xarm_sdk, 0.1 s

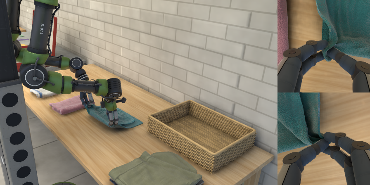R 315 -202 69, 8 0 -100, -17 -98 -2, 0, tips 0 0 143, 12 9 145, -12 0 145. L 311 51 69, 5 0 -100, 15 -99 0, 0, tips 0 13 144, 12 -2 145, -12 -2 146. Base. Camera -325 -1239 777, 56 72 -41, 79 -61 2
right.set_servo_cartesian([315.2, -202.4, 69.2, -179.1, -4.5, -10.1])
right.set_gripper_position(0)
right.move_thumb(0.0, 0.4, 142.8)
right.move_index(11.5, 8.5, 145.4)
right.move_middle(-11.5, -0.1, 145.1)
left.set_servo_cartesian([311.0, 50.8, 69.1, 179.8, -2.6, 8.6])
left.set_gripper_position(0)
left.move_thumb(0.0, 13.4, 143.7)
left.move_index(11.5, -1.5, 145.1)
left.move_middle(-11.5, -2.1, 145.8)
base.move(0.0, 0.0, 0.0)

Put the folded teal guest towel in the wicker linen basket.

right.set_servo_cartesian([295.2, -205.2, 54.9, -179.6, -3.6, -9.0])
right.set_gripper_position(2)
right.move_thumb(0.0, 21.6, 128.7)
right.move_index(11.5, -9.2, 136.4)
right.move_middle(-11.5, -18.1, 134.6)
left.set_servo_cartesian([291.0, 48.0, 54.8, 180.1, -1.5, 6.1])
left.move_thumb(0.0, -11.2, 130.7)
left.move_index(11.5, 16.5, 134.8)
left.move_middle(-11.5, 16.8, 135.0)
base.move(0.0, 0.1, 0.0)
